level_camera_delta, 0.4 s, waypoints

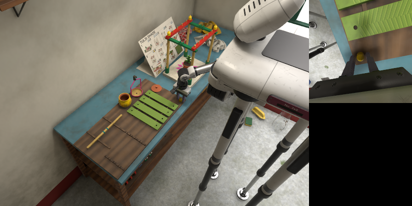R 170 1158 1016, 0 100 0, -80 0 60, 33. Base. Camera 1189, -1 76 65, 100 1 0

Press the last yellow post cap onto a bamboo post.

R500505500500501500467 B500500500
